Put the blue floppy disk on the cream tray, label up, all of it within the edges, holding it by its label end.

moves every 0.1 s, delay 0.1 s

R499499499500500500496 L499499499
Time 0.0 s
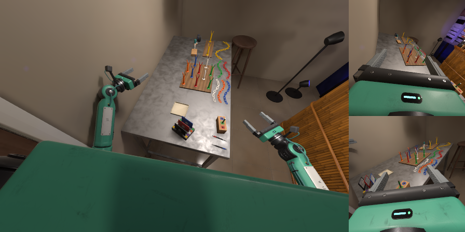C557 R608640338456508590590501544110e629624197 L452610396555507583583488445110e416649268

R494500500499498499500
R487501500497495497489
R478501501494492495500
R470503502492489493490
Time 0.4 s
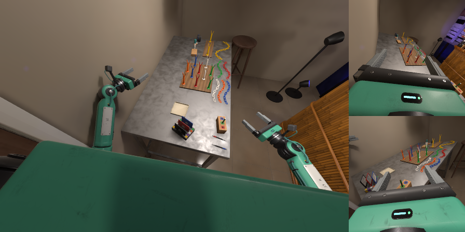C557 R604640338452512587587500548098e632622198 L452610396555507583583488446110e416649268

R465504502492488492500
R462504502491487491489
R460505502490487489500e532463544
R459505502490488488488e522471546
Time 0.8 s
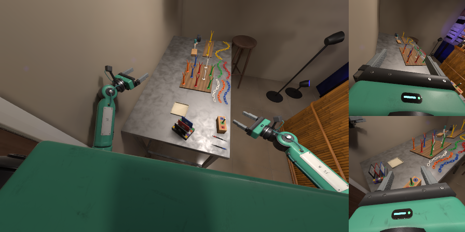C557 R589643340440530574577497564077e647608210 L452610396555507583583488446110e416649268

R457506502490489488500e513481546
R456506502489490488488e502495544
R455506503489491487500e491512542
R454507504489492486487
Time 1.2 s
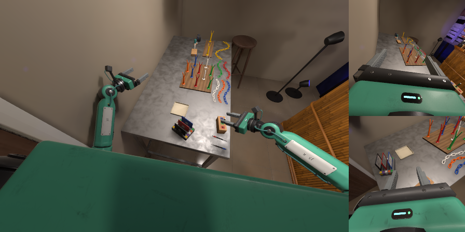C557 R570646341437552558565495576053e653600229 L452610395555507583583488446110e416649268

R454508505489495485500
R453508506489497485490
R453509506488499485500
R454511506488501485500
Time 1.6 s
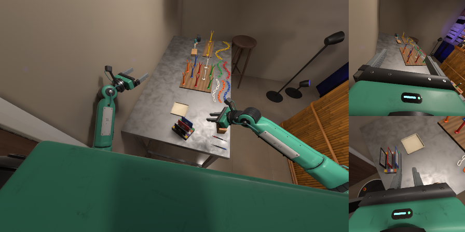C557 R550650344447573543558495581030e643611249 L452610395555507583583488446110e416649268

R455513506488502485500
R457514506487504486500
R463515506488506488500
R472516505490506491500
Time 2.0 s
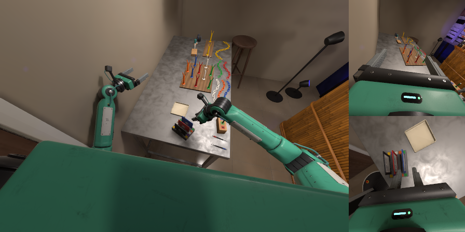C557 R530656347466590529561498579030e623620271 L452610395555507583583488446110e416649267

R483513502493504494500
R492509501496503496500
R497505500
R500502499
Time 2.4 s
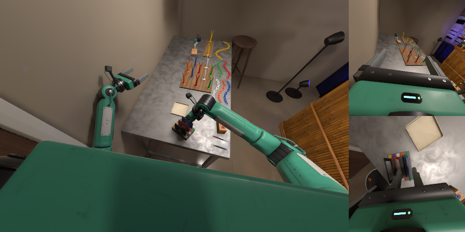C557 R524662349476595522566499575030e611622281 L452610395555507583583488446110e417649267

hold
hold
R500499499
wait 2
R501498498
hold
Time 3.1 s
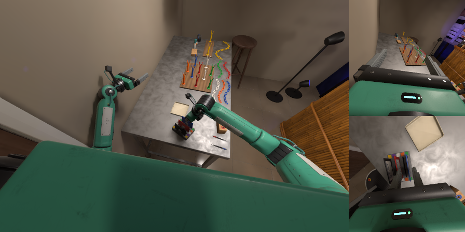C557 R524662349476594522566499575030e611623281 L452610395555507583583488446110e416649267

hold
R500500499500500500493
R502505499
R504510499
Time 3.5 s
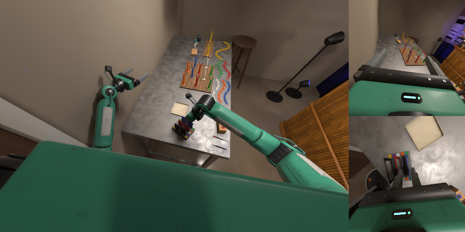C557 R524663349476594522566500575023e611623281 L452610395555507583583488446110e416649267

R503515500499500500500
R500517502
R498516502
R497513502
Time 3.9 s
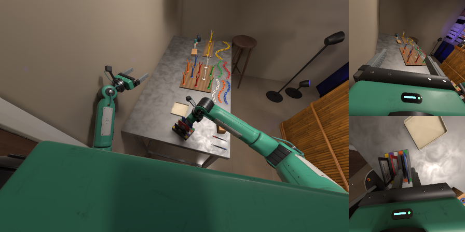C557 R525670349476595521566500575023e610624280 L452610395555507583583488446110e416649267

R498508501
R499503499
R500501499
hold
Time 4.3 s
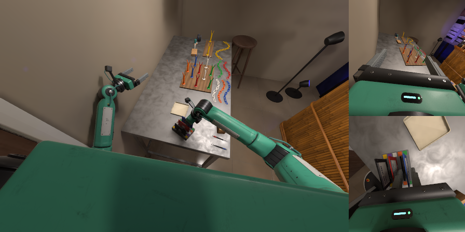C557 R524673350476595521566500575023e609625279 L452610395555507583583488446110e416649267

R500499499
R500499499500500500477
hold
hold
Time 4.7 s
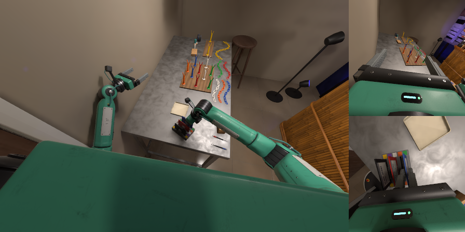C557 R524673350476595521566500575003e609625279 L452610395555507583583488446110e416649267

hold
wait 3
R500493499
R500487499
R501480499
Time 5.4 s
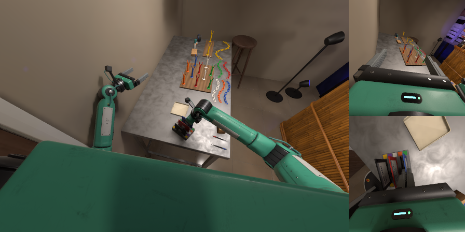C557 R524672350476595521566500575002e609625280 L452610395555507583583488446110e416649267

R500474501501499500500
R497472513505495498500
R494474526508491495500
R492485537510489494500
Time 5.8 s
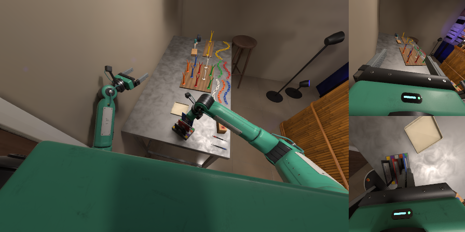C557 R523662353476594523563497577002e609621284 L452610395555507583583488445110e416649267

R491495544511489494500
R491502546511489495500
R491507545512489495500
R492512543512489494500
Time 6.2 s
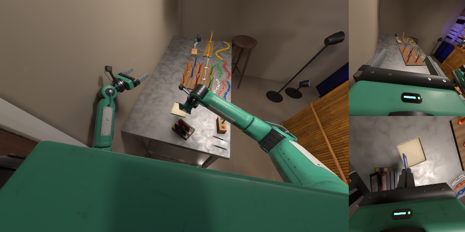C557 R519659371479592533548480585002e602615294 L452610395555507583583488446110e417649267

R493515541511490494500
R494518533510491495500
R496518523508493497500
R498514513505496499500
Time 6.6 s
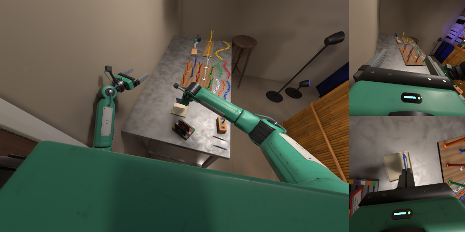C557 R516666389481588544532463587002e594613300 L452610395555507583583488446110e417649267

R500510504
R501505500
R501501499500500500500
hold
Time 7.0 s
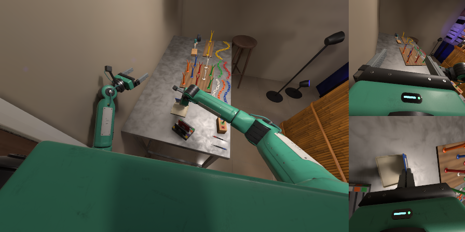C557 R515671393480586547529459587002e591613301 L452610395555507583583488446110e416649267

hold
R500505498
R501510498500501500500
R501510499
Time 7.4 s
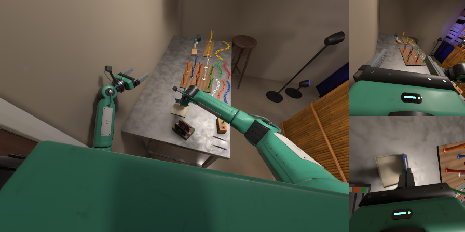C557 R515673393481586547529459587002e590614301 L452610395555507583583488446110e416649267

R502507500
R501504499500500499500
R501502499500500499516
R501500499500500500500
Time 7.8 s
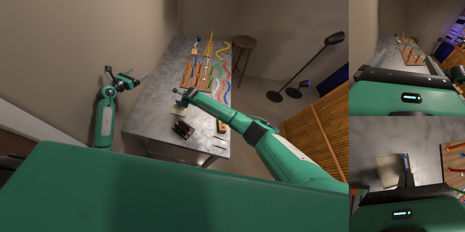C557 R515676393482586547529459587002e589615300 L452610395555507583583488446110e416649267

hold
hold
R500499498
R499502494
R497506488
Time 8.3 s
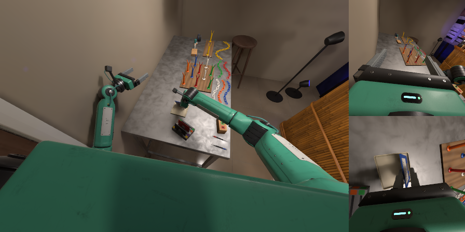C557 R515676393482586547529459587018e589615300 L452610395555507583583488446110e416649267

R495510483
R494514481
R495516481
R495517483
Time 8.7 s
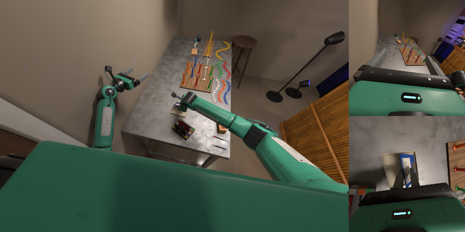C557 R513681387482586547529459587018e590618297 L452610395556507583583488445110e417649267

R496516487
R497513490
R498508492
R499503495
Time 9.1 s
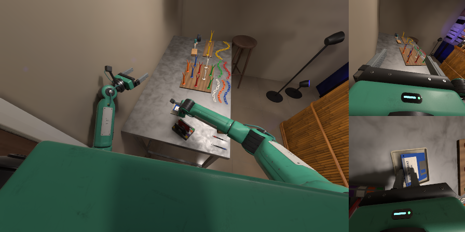C557 R511688381482586547529459587018e589622294 L452610395555507583583488446110e417649267

R500500497
hold
hold
hold
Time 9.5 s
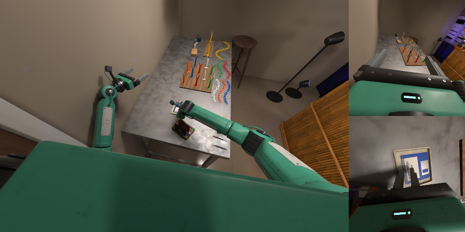C557 R511689380482586547529459587018e589623293 L452610395555507583583488446110e417649267

R500490495
R499479492
R498465491
R498455490500500500522
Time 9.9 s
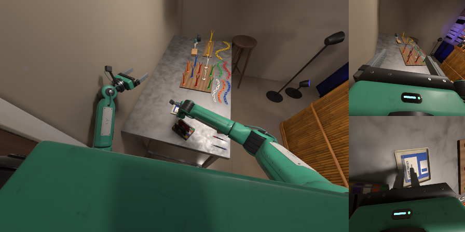C557 R511685378482586547529459587018e591622293 L452610395556507583583488445110e417649267

R498451489
R497454490499500500529
R498464493
R499476494500500500500
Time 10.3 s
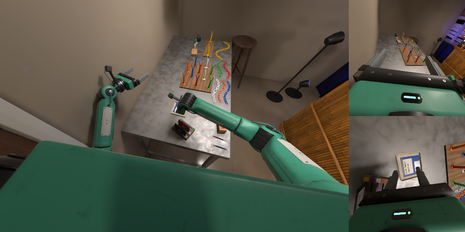C557 R509665374482586547529459587060e596617296 L452610395556507583583488445110e416649267

R500487497
hold
hold
hold
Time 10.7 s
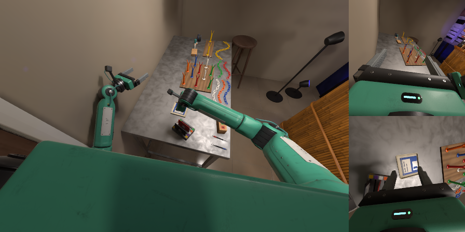C557 R509659373482587547529459587060e597615297 L452610395555507583583488446110e416649267

hold
hold
hold
hold
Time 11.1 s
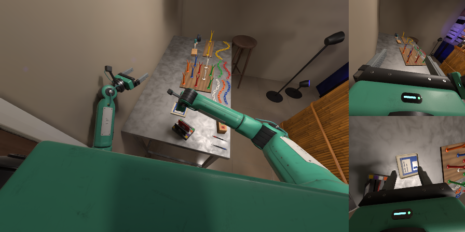C557 R509659373482587547529459587060e597615297 L452610395555507583583488446110e417649267

hold
hold
hold
hold
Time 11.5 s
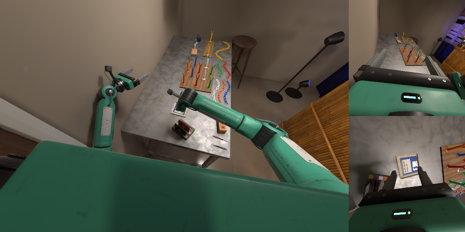C557 R509659373482587547529459587060e597615297 L452610395555507583583488446110e417649267

done
